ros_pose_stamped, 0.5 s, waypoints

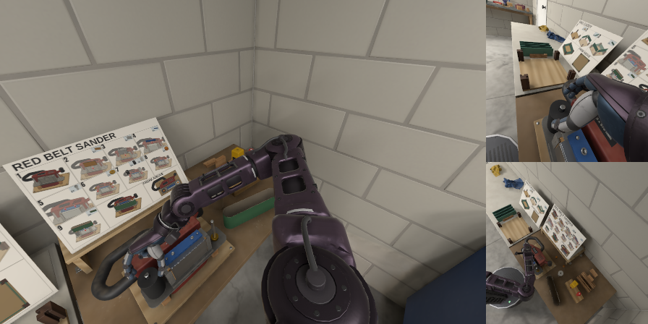R 398 -118 182, -24 39 -89, 82 57 3, 53, tips 13 7 105, 20 72 105, 5 72 106, -8 34 53, -18 33 48. Base. Head -58 37. Camera 97 -77 659, 43 -68 -60, -85 -53 0
pose: {position: {x: 0.3976, y: -0.1181, z: 0.1819}, orientation: {x: -0.446, y: -0.864, z: -0.121, w: 0.199}}
gripper: {position: 0.0530}
thumb: {thumb_x: 0.0125, thumb_y: 0.0066, thumb_z: 0.1046}
index: {index_x: 0.0196, index_y: 0.0721, index_z: 0.1053}
middle: {middle_x: 0.0049, middle_y: 0.0723, middle_z: 0.1057}
ring: {ring_x: -0.0082, ring_y: 0.0344, ring_z: 0.0528}
little: {little_x: -0.0181, little_y: 0.0329, little_z: 0.0480}
base: {forward: 0.0000, left: 0.0000, turn_left: 0.000}
head: {pan: -1.012, tilt: 0.640}

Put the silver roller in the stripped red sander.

pose: {position: {x: 0.4038, y: -0.2100, z: 0.2101}, orientation: {x: -0.583, y: -0.779, z: -0.149, w: 0.180}}
gripper: {position: 0.0624}
thumb: {thumb_x: 0.0129, thumb_y: 0.0016, thumb_z: 0.1046}
index: {index_x: 0.0196, index_y: 0.0770, index_z: 0.1053}
middle: {middle_x: 0.0049, middle_y: 0.0765, middle_z: 0.1057}
ring: {ring_x: -0.0082, ring_y: 0.0341, ring_z: 0.0553}
little: {little_x: -0.0182, little_y: 0.0331, little_z: 0.0493}
base: {forward: 0.0000, left: -0.0001, turn_left: 0.000}
